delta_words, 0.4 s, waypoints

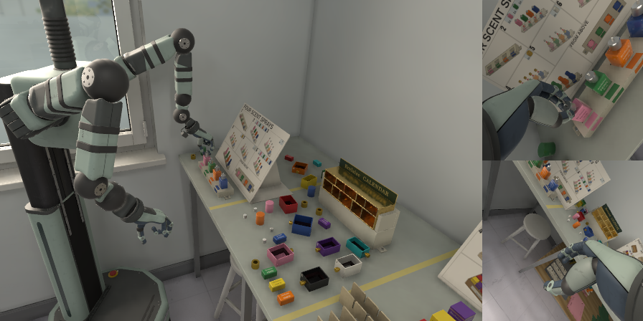R -231 608 704, 0 100 -1, 82 1 57, 48, tips 13 9 105, 20 69 105, 6 70 105, -8 33 55. L -143 626 1288, 0 100 0, -97 0 -24, 9, tips 13 -29 104, 20 -54 105, 5 -48 104, -9 -36 47. Base. Camera 708, 1 46 89, 100 -2 0

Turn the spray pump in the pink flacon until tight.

R right 0 open 1t500500500i500499500m500500500r500500500 L right 2 cw 35 close 9t502483494i498513496m500506498r500500500 B500500500
